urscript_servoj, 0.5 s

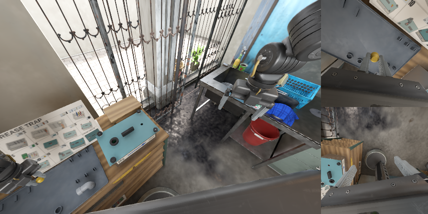R joints 145 54 -125 139 -76 28 -156, 358 -350 431, 0 0 -100, -58 -81 0, 110. L joints 70 87 -98 115 -65 -13 -14, 308 541 150, 1 1 -100, 78 -63 0, 25. Torso joints 892. Base. Camera 128 -11 766, 66 -10 -74, -15 -99 0
servoj([2.5242, 0.9474, -2.1802, 2.4225, -1.3204, 0.4956, -2.7191]) # right
rq_move(0) # right
servoj([1.2296, 1.5142, -1.7064, 2.0035, -1.1340, -0.2207, -0.2372]) # left
rq_move(198) # left
set_torso([0.892])
set_base([0.000, 0.000, 0.0000])

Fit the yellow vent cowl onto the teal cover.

servoj([2.5233, 0.9489, -2.1807, 2.4235, -1.3198, 0.4939, -2.7191]) # right
servoj([1.3971, 1.2059, -1.7386, 2.1546, -1.3252, -0.2347, 0.4141]) # left
rq_move(255) # left
set_base([0.000, 0.000, 0.0003])
